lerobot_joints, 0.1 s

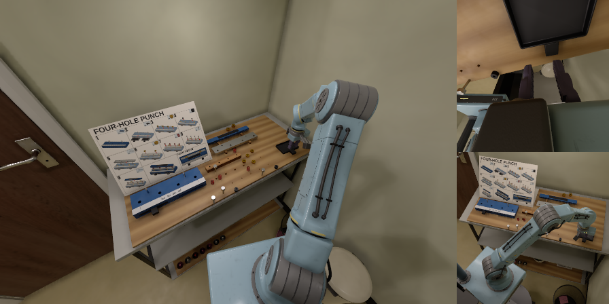R joints 35 40 10 92 -24 58 -52, 548 -267 77, 0 0 -100, 25 -97 0, 30. Torso joints 472. Head -12 45. Camera 19 168 642, 69 -14 -71, -20 -98 0
{"j1.pos": 35.1, "j2.pos": 39.7, "j3.pos": 9.8, "j4.pos": 91.8, "j5.pos": -23.5, "j6.pos": 57.6, "j7.pos": -51.9, "grip.pos": 41, "t1.pos": 471.9, "pan.pos": -11.7, "tilt.pos": 45.0}

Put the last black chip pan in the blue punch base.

{"j1.pos": 36.2, "j2.pos": 42.6, "j3.pos": 9.4, "j4.pos": 88.0, "j5.pos": -24.0, "j6.pos": 58.8, "j7.pos": -53.7, "grip.pos": 41, "t1.pos": 471.9, "pan.pos": -11.6, "tilt.pos": 45.0}
